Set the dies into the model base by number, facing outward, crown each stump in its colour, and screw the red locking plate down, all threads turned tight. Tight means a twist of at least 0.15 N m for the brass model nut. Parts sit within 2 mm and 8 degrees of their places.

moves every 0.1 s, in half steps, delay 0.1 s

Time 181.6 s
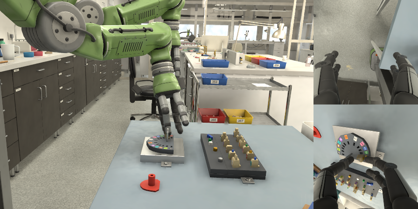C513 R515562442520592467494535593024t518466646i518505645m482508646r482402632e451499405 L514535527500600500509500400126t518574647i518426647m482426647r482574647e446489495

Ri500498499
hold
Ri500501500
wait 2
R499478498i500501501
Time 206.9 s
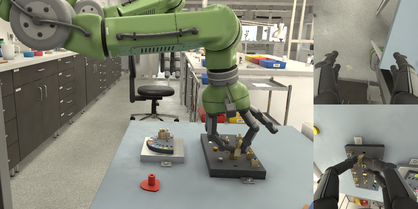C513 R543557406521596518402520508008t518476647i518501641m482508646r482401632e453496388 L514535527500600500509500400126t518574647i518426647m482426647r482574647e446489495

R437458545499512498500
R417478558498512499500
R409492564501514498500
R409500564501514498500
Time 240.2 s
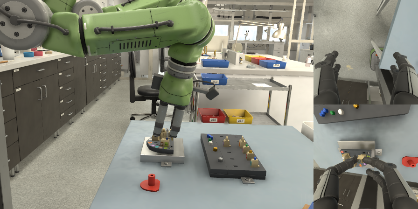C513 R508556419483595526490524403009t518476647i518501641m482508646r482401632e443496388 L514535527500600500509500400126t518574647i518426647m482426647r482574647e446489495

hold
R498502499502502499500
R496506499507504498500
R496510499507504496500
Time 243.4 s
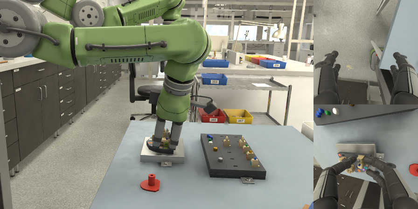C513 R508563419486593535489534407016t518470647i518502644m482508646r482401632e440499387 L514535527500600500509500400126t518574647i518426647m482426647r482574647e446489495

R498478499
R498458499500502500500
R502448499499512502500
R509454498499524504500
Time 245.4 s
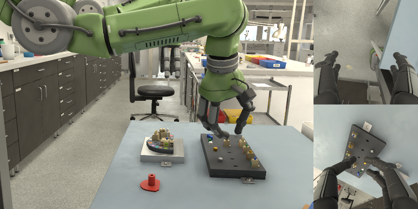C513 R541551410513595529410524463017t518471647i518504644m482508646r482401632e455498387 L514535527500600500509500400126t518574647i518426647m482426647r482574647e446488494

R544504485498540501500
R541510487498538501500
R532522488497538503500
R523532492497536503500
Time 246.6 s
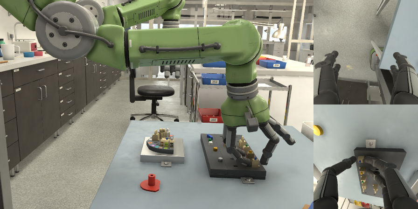C513 R554565406521596518402520507017t518471647i518504644m482508646r482401632e463500388 L514535527500600500509500400126t518574647i518426647m482426647r482574647e446488494

hold
Ri500496497
Rt500504499i500496497
Rt500506499i500495497
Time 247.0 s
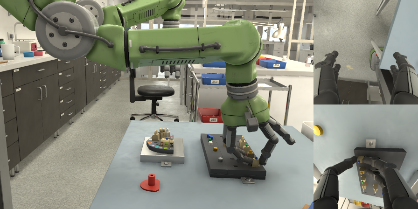C513 R554565406521596518402520507011t518474647i518501641m482508646r482401632e463500388 L514535527500600500509500400126t518574647i518426647m482426647r482574647e446488494

Rt500507498i500493496
Rt500509498i500492496
Rt500509497i500491495
Rt500510497i500489494
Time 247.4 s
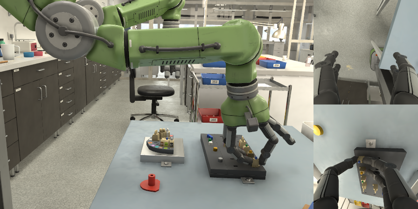C513 R554565406521596518402520507009t518475647i518501641m482508646r482401632e463500388 L514535527500600500509500400126t518574647i518426647m482426647r482574647e446488494

hold
hold
R498482499
R498462499500498500500
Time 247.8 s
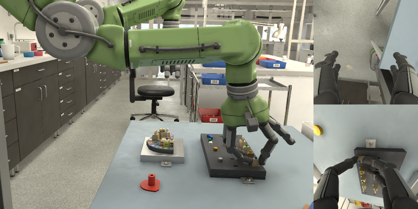C513 R553565406521596518402520507009t518476647i518500641m482508646r482401632e463500388 L514535527500600500509500400126t518574647i518426647m482426647r482574647e446488494

R494440498500490500500
R485430500500480500500
R464440509501470498500
R439460518501462498500
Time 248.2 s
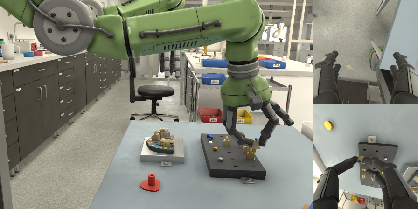C513 R552553406520596520402521498009t518476647i518501641m482508646r482401632e463498388 L514535527500600500509500400126t518574647i518426647m482426647r482574647e446488494

R423482524501460498500
R418492527501460498500
R413500527502460501500
R415500528502460501500
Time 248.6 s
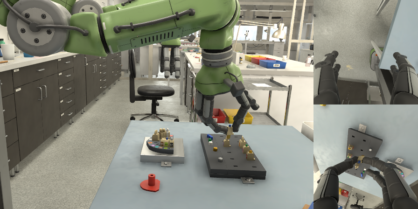C513 R536549411515596525407522471009t518476647i518501641m482508646r482401632e452499388 L514535527500600500509500400126t518574647i518426647m482426647r482574647e446488494

R415500528502460499500
R417500528502460499500
R418500527502460499500
R418500527500460500500
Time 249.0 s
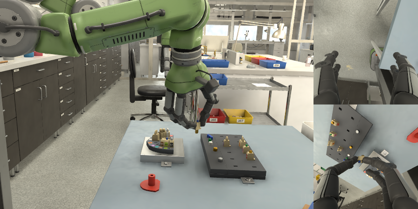C513 R519549417509595529419524446009t518476647i518501641m482508646r482401632e440499387 L514535527500600500509500400126t518574647i518426647m482426647r482574647e446488494

R420502525500460500500
R425506524502462501500
R441518519502468499500
R462528510502474499500
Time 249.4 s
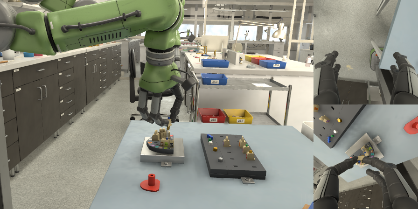C513 R503550423501595531437525426009t518476647i518501641m482508646r482401632e429498385 L514535527500600500509500400126t518574647i518426647m482426647r482574647e446488495

R481532503502482501500
R492526500500490500500
R498514499500496500500
hold
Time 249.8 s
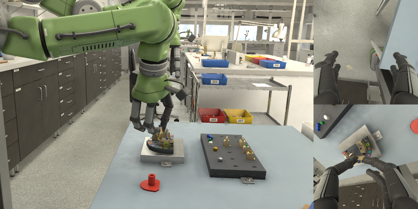C513 R500556424498595531446525420009t518476647i518501641m482508646r482401632e427499384 L514535527500600500509500400126t518574647i518426647m482426647r482574647e446488495

hold
hold
hold
hold
hold
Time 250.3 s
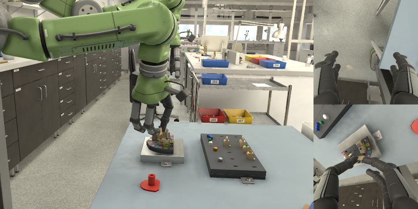C513 R500556424498595531446525420009t518476647i518501641m482508646r482401632e427499384 L514535527500600500509500400126t518574647i518426647m482426647r482574647e446488494

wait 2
R498502499
R498506499504504499500
R498510499
R499510498504504499500
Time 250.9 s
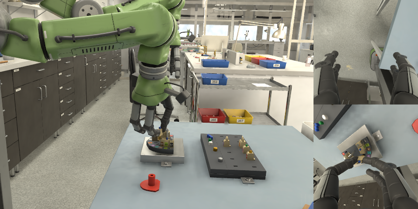C513 R500557424498594533444526421009t518476647i518501641m482508646r482401632e426500384 L514535527500600500509500400126t518574647i518426647m482426647r482574647e446488495

R498510499
R500508500
R502506501
R501504498
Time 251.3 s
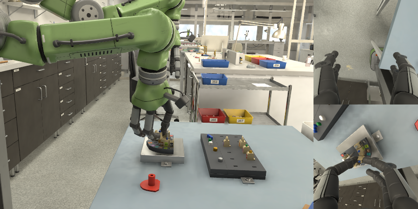C513 R500559424499594534444528422009t518476647i518501641m482508646r482401632e426500384 L514535527500600500509500400126t518574647i518426647m482426647r482574647e446488495

R499504498
R499504498
R498506499
R498508499501500498500
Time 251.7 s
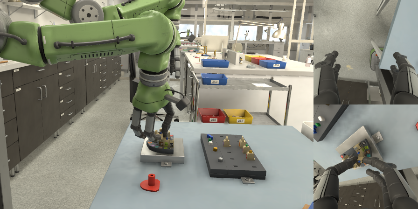C513 R500560424499594534444528422009t518476647i518501641m482508646r482401632e426500384 L514535527500600500509500400126t518574647i518426647m482426647r482574647e446488495

R499510498503500497500
R497508497507500496500
R497506497507500496500t500499500i500498499
R499502498505500495500t500499500i500497499
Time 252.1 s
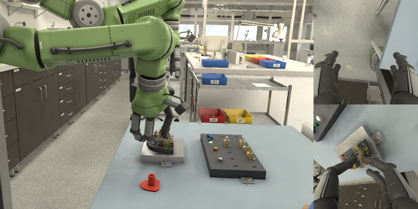C513 R500562424501593537444531423009t518475647i518501641m482508646r482401632e425502384 L514535527500600500509500400126t518574647i518426647m482426647r482574647e446488495

Rt500501500i500496498
R498500499t500504499i500495498
Rt500506499i500494497
Rt500508498i500494497
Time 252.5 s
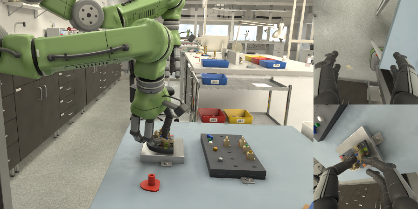C513 R500562423502592539445533424010t518473647i518500641m482508646r482401632e423507384 L514535527500600500509500400126t518574647i518426647m482426647r482574647e446488495

hold
Rt500494500i500505504
Rt500490500i500506504
Rt500487499i500507504
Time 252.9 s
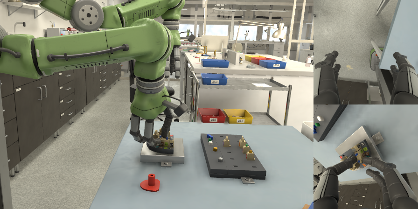C513 R500562423502592538445533424014t518472647i518501642m482508646r482401632e423507384 L514535527500600500509500400126t518574647i518426647m482426647r482574647e446488495

Rt500496500i500503502
Rt500502500i500499500
Rt500506501i500498499
R498500499t500508501i500497498
Rt500503500i500499499
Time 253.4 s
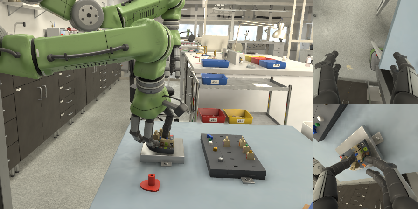C513 R500562423502592538445533424020t518469647i518504644m482508646r482401632e423507384 L514535527500600500509500400126t518574647i518426647m482426647r482574647e446488495

hold
Rt500498499i500501501
Rt500498500
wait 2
R498478499
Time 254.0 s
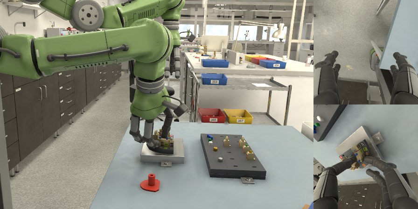C513 R500562423502592538445533424017t518471647i518504644m482508646r482401632e423507384 L514535527500600500509500400126t518574647i518426647m482426647r482574647e446488495

R500456500500504500500
R512444503498514501500
R524448509497526503500
R546462515497536503500
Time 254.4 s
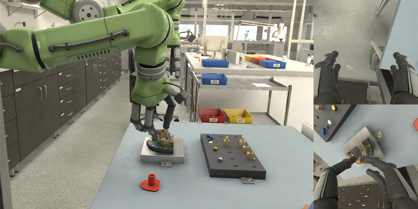C513 R502554424504593537440532427018t518470647i518504644m482508646r482401632e424506384 L514535527500600500509500400126t518574647i518426647m482426647r482574647e446488495

R559482519498540506500
R567496519498540506500
R567500521496540505500
R565502519497540503500
